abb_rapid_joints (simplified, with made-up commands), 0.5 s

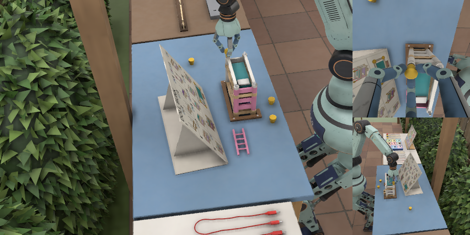R joints 36 10 111 8 51 168, 335 -249 186, 1 -1 -100, -88 48 -1, 21, tips 0 -19 146, 16 9 146, -15 9 146. Torso joints 196. Base. Camera 548 1048 1164, 1 -70 -71, -99 8 -10
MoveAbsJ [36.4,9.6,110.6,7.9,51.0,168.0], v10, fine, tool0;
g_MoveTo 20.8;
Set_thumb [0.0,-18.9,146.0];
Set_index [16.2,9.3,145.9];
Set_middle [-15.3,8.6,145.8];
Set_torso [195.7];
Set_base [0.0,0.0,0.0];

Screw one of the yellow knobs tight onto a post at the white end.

MoveAbsJ [36.5,9.8,110.5,8.1,51.3,133.2], v10, fine, tool0;
g_MoveTo 29.3;
Set_thumb [0.0,-23.6,146.2];
Set_index [19.3,11.2,146.0];
Set_middle [-18.2,10.0,146.0];
Set_base [0.1,0.0,0.0];
